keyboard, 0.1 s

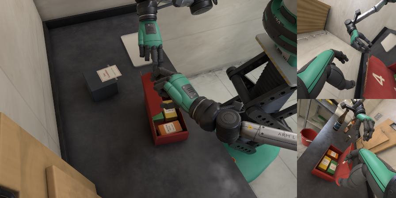R 21 537 582, 0 99 -14, 15 -14 -98, 55, tips 15 11 124, 24 82 126, 6 82 125, -10 40 66, -21 39 59. L 33 489 406, -62 69 38, 28 64 -71, 64, tips 15 -7 125, 23 -86 126, 6 -86 125, -10 -40 66, -21 -39 60. Base. Camera 743, 0 79 61, 100 0 0

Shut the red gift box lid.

R> a13 r2 s6 k1 l1 x1 L> a2 f3 s8 k3 e9 j1
